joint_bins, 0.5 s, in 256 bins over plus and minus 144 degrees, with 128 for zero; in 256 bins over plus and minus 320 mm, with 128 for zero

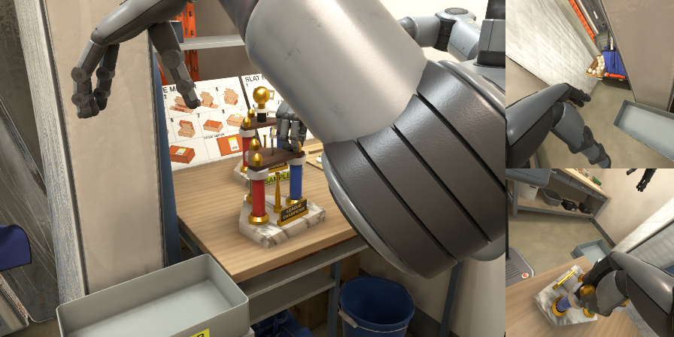R joints 95 65 -82 113 131 -56 -48, 473 -25 195, 1 0 -100, -26 96 0, 17, tips 16 30 123, 25 65 125, 6 63 124, -13 41 58. L joints 100 147 -60 123 -83 100 -132, 291 441 408, 0 -1 -100, -64 -77 1, 96, tips 17 13 122, 29 -106 123, 6 -107 125, -18 -107 121. Torso joints 603. Base. Camera -162 645 509, 71 -59 -38, -65 -76 -3

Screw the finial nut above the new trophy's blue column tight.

149 133 101 144 94 151 189 6 128 128 128 128 128 127 128 128 128 128 128 128 128 128 128 128 128 128 128 255 128 128 128 128 128 128 128 128 128 128 128 128 128 128 128 128
